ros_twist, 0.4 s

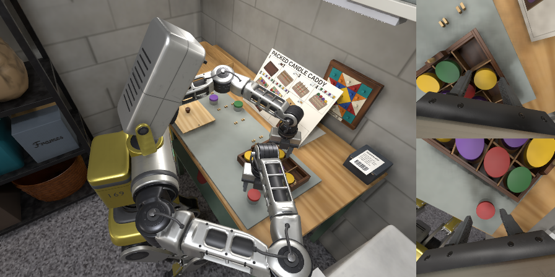R 373 -101 86, 0 0 -100, 89 -45 0, 62. L 540 50 63, 0 0 -100, 89 -45 0, 60. Base. Camera 117 -467 818, 15 65 -74, 97 -23 -1

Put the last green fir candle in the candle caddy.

right_twist: {linear: {x: 0.000, y: 0.000, z: 0.000}, angular: {x: 0.00, y: 0.00, z: 0.00}}
right_gripper: {position: 0.062}
left_twist: {linear: {x: 0.000, y: 0.000, z: 0.017}, angular: {x: 0.00, y: 0.00, z: 0.00}}
left_gripper: {position: 0.061}
cmd_vel: {linear: {x: 0.000, y: 0.000}, angular: {z: 0.000}}
